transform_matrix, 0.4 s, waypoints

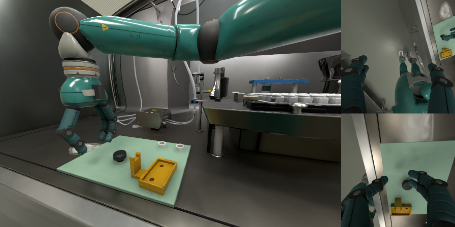R 486 -116 969, 0 -2 -100, 48 -88 1, 43, tips 0 -31 146, 12 30 147, -12 30 147. L 397 190 1248, 0 0 -100, 0 -100 0, 126, tips 0 75 145, 12 -74 147, -12 -74 147. Base. Head -45 12. Camera 174 -65 1091, 69 -69 -21, -71 -71 0
right matrix: 0.878 0.478 -0.002 0.486 0.478 -0.878 -0.017 -0.116 -0.010 0.014 -1.000 0.969; gripper: 0.043; thumb: 0.000 -0.031 0.146; index: 0.012 0.030 0.147; middle: -0.012 0.030 0.147
left matrix: 1.000 -0.001 0.003 0.397 -0.001 -1.000 -0.001 0.190 0.003 0.001 -1.000 1.248; gripper: 0.126; thumb: 0.000 0.075 0.145; index: 0.012 -0.074 0.147; middle: -0.012 -0.074 0.147
base: 0.000 0.000 0.000
head: -0.785 0.208

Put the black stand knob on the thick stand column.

right matrix: 0.882 0.471 -0.009 0.456 0.471 -0.882 -0.011 -0.160 -0.013 0.006 -1.000 0.979; gripper: 0.044
left matrix: 1.000 -0.001 0.003 0.397 -0.001 -1.000 0.000 0.189 0.003 0.000 -1.000 1.248
